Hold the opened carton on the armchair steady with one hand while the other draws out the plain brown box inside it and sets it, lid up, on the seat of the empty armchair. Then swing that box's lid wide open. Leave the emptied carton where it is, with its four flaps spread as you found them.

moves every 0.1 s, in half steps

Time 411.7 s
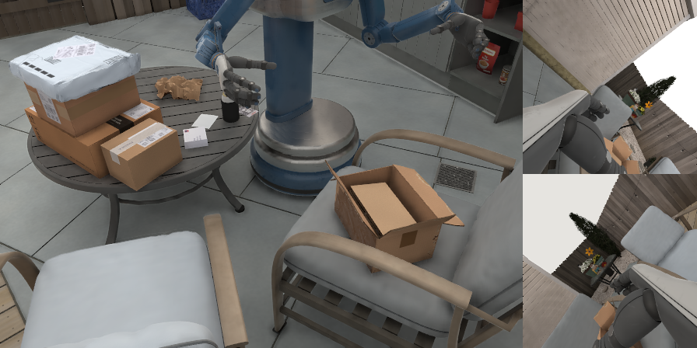C539 R498659570594508468468506406137t521485675i530648677m506649678r482650673l460647646e440682725 L673658633434505425425494565136t521515675i530352677m506351678r482350673l460353646e638710781

R500498502 L500498502
R506496499498498500500t500503501i500497501m500496500r500496500l500497501 L500496502t500497501i500503501m500504500r500504500l500503501
R513496494496498502500t500507501i500493501m500493500r500493500l500495503 L500494498504502501500t500496501i500505501m500505500r500505500l500503502
R524494485495496505500t500510501i500490501m500495500r500495500l500494503 L501490494509502505500t500495501m500505500r500505500l500504502
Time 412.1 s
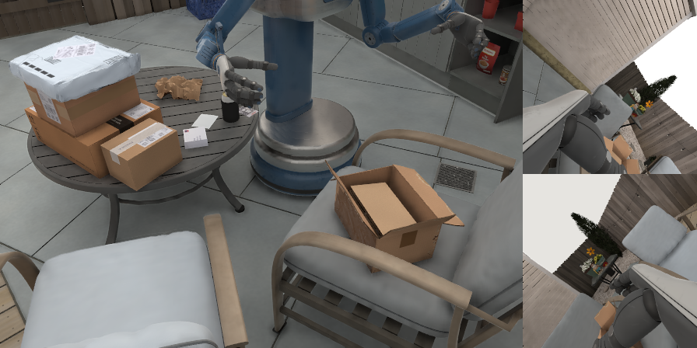C539 R500658569595509469469504405132t521490677i530642678m506644678r482644673l460644648e440683724 L672657633434505425425492566135t522512676i530356678m506355678r482354673l460356647e638709780

R537494477493492507500t500504500i500496500m500495500r500495500 L502486488515504506500t500496501i500505500m500505500r500505500l500504503
R550492467489488509500t500503500i500498500m500495500r500495500l500499500 L499480480519506506500t500495500i500504500m500505500r500505500
R561490458485484512500t500508501i500497500m500497500r500496500l500502499 L499476474525506507500t500490502i500504501m500502500
R568490451482482516500t500501500i500499500r500499500 L494474467529504508500t500500499i500501500m500501500
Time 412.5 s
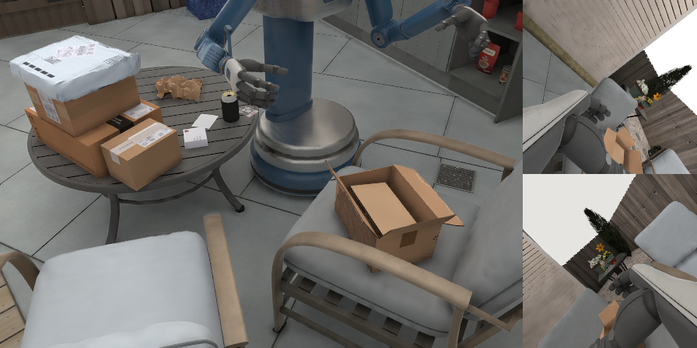C539 R509658563596512476477495403122t521496677i530638678m506639678r482639673l461637651e439686711 L672654629431511428428480566124t522505677i530361678m506360678r482359673l460361650e647707773

R572486449480480519500m500499500 L491474459535504508500t500499500i500501500m500501500
R572486451478478519500 L484476450537504503500t500488501i500507501m500505500
R569486455478476519500l499502499 L481480444536500501500t500501500i500499500m500501500
R561486458478476519500 L472488439536496499500t500504499i500498499
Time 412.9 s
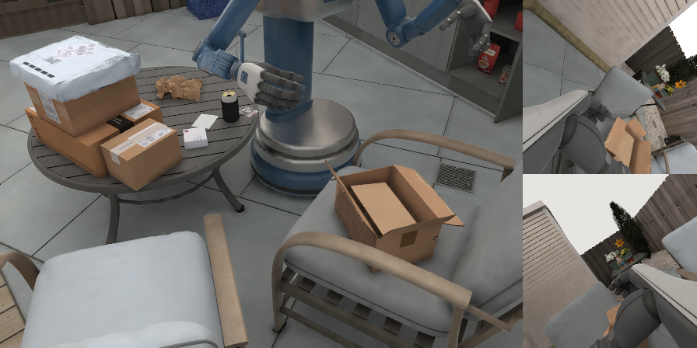C539 R525656553597522490495479402123t521495677i530638678m506639678r482640673l461637651e439688689 L669651618429525434430460560113t522498678i530365679m506363678r482360673l460361650e661700756

R556486461478476521500 L463492432536494497500
R552486463478476521500 L454498425536490495500e548442399
R550486465478474519500 L450504420535488494500e557430406
R548486468480474519500 L447510418535484492500e559422408
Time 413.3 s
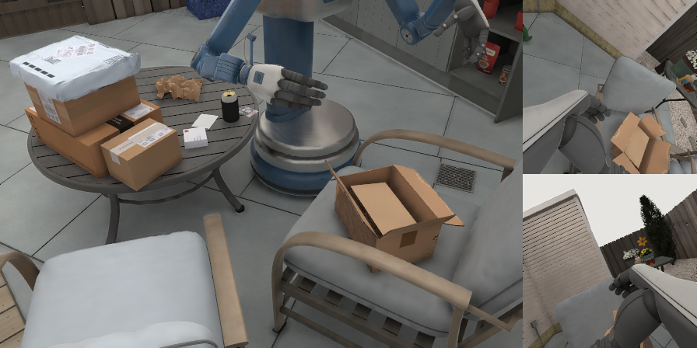C539 R537655544593537506520463409123t521495677i530638678m506638678r482640673l461636651e441685668 L659653601435545439425447540124t521506676i530361678m506361678r482360673l460361650e670689736

R549486470480476519500 L445514416533484490500e550414403
R547486470478476519500 L441518415531482490500e548404399
R547486470478474519500 L439520413531480490500e539392394
R547486472478474519500 L437522413531478490500e526382388
